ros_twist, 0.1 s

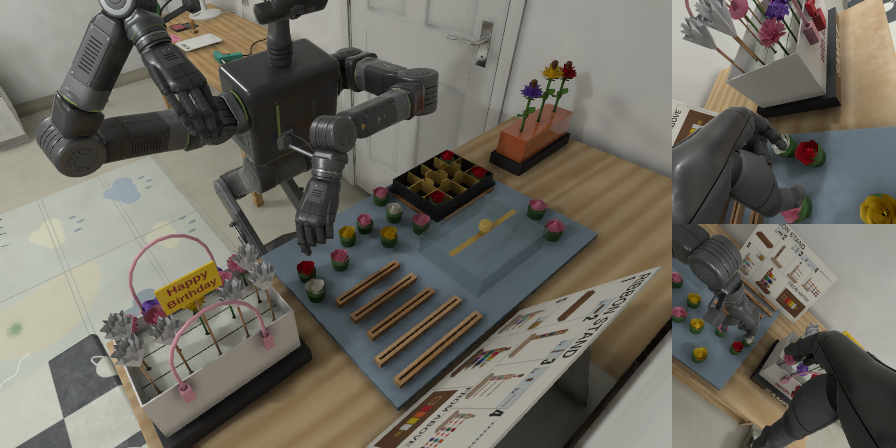R 296 -325 354, 0 0 -100, 99 11 0, 96, tips 15 -12 123, 21 106 124, 4 106 125, -13 107 122, -28 104 102. L 479 -225 110, -1 0 -100, -51 86 0, 30, tips 15 -16 124, 15 -78 126, 6 -43 74, -10 -41 65, -22 -39 59. Base. Camera 1020 -546 723, -60 42 -67, 62 78 -6

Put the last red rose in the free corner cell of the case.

right_twist: {linear: {x: 0.000, y: 0.000, z: 0.000}, angular: {x: 0.00, y: 0.00, z: 0.00}}
right_gripper: {position: 0.096}
right_thumb: {thumb_x: 0.000, thumb_y: 0.000, thumb_z: 0.000}
right_index: {index_x: 0.000, index_y: 0.000, index_z: 0.000}
right_middle: {middle_x: 0.000, middle_y: 0.000, middle_z: 0.000}
right_ring: {ring_x: 0.000, ring_y: 0.000, ring_z: 0.000}
right_little: {little_x: 0.000, little_y: 0.000, little_z: 0.000}
left_twist: {linear: {x: 0.007, y: -0.058, z: -0.042}, angular: {x: 0.00, y: 0.00, z: 0.00}}
left_gripper: {position: 0.030}
left_thumb: {thumb_x: 0.000, thumb_y: 0.000, thumb_z: 0.000}
left_index: {index_x: 0.000, index_y: 0.000, index_z: 0.000}
left_middle: {middle_x: 0.000, middle_y: 0.000, middle_z: 0.000}
left_ring: {ring_x: 0.000, ring_y: 0.000, ring_z: 0.000}
left_little: {little_x: 0.000, little_y: 0.000, little_z: 0.000}
cmd_vel: {linear: {x: 0.000, y: 0.000}, angular: {z: 0.00}}
